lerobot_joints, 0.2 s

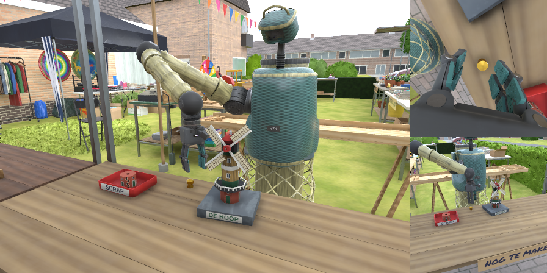R joints 136 46 40 121 -70 -61 9, 633 -227 91, 4 4 -100, 74 -68 0, 55. Torso joints 461. Camera 1470 169 437, -89 -37 -25, -38 92 -2
{"j1.pos": 135.7, "j2.pos": 46.3, "j3.pos": 39.7, "j4.pos": 121.0, "j5.pos": -69.9, "j6.pos": -61.3, "j7.pos": 9.2, "grip.pos": 49, "t1.pos": 461.5}

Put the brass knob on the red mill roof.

{"j1.pos": 134.8, "j2.pos": 46.5, "j3.pos": 38.9, "j4.pos": 119.9, "j5.pos": -70.7, "j6.pos": -63.7, "j7.pos": 1.9, "grip.pos": 49, "t1.pos": 460.1}
